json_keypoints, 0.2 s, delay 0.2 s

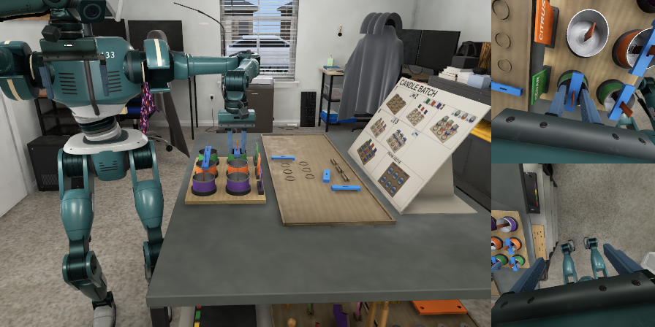R 416 1 275, 0 0 -100, 0 -100 0, 110. L 347 412 62, 1 0 -100, -27 -96 0, 27. Base. Camera 1312 128 430, -88 28 -38, 31 95 0
{"right": {"points": [416.4, 1.1, 394.9, 416.4, 66.3, 275.0, 416.4, -63.7, 274.9]}, "left": {"points": [344.8, 412.1, 182.0, 340.1, 389.3, 61.9, 352.9, 434.7, 62.1]}, "base": [0.0, 0.0, 0.000]}

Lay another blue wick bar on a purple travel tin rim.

{"right": {"points": [416.4, 1.0, 395.1, 416.4, 66.1, 275.1, 416.3, -63.9, 275.1]}, "left": {"points": [344.9, 412.2, 193.1, 340.5, 391.2, 73.1, 352.3, 432.8, 73.1]}, "base": [0.1, 0.0, 0.000]}
